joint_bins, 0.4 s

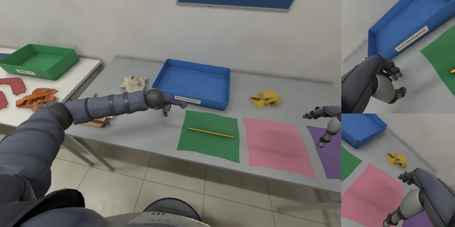R joints 89 94 -93 118 -111 55 -147, 462 -440 232, 0 0 -100, 100 -5 0, 96, tips 15 -12 123, 21 106 124, 4 106 125, -13 107 122, -28 104 102. L joints 59 37 -78 106 31 -75 69, 550 108 103, 0 0 -100, -100 5 0, 24, tips 15 -28 124, 21 -66 126, 4 -66 125, -12 -66 121, -28 -68 109. Torso joints 794. Base. Head 10 52. Camera 124 13 648, 60 11 -79, 17 -98 0

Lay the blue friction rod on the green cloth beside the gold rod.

129 128 129 128 129 129 128 255 128 128 128 128 128 128 128 128 128 128 128 128 128 128 128 129 168 134 123 149 162 99 63 128 128 128 128 128 128 128 128 128 128 128 128 128 128 128 126 128 128 128 128 128
